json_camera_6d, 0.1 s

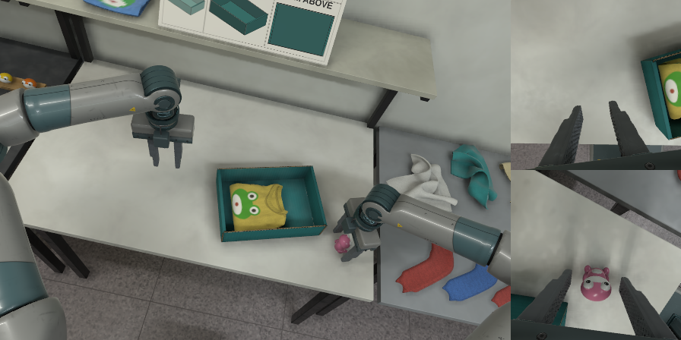R 248 211 1052, -15 52 84, 15 85 -50, 75. L -222 -22 930, -15 52 84, 99 9 12, 42. Base. Camera 1745, 14 -52 -84
{"right": {"position": [0.248, 0.211, 1.052], "rotation": [0.978, -0.052, 0.202, 0.149, 0.851, -0.503], "gripper": 0.075}, "left": {"position": [-0.222, -0.022, 0.930], "rotation": [0.017, -0.850, 0.527, 0.989, 0.093, 0.119], "gripper": 0.042}, "base": [0.000, 0.000, 0.000]}

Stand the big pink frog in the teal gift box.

{"right": {"position": [0.246, 0.215, 1.057], "rotation": [0.978, -0.052, 0.202, 0.149, 0.853, -0.501], "gripper": 0.075}, "left": {"position": [-0.222, -0.022, 0.930], "rotation": [0.016, -0.850, 0.526, 0.989, 0.093, 0.119], "gripper": 0.042}, "base": [0.000, 0.000, 0.000]}
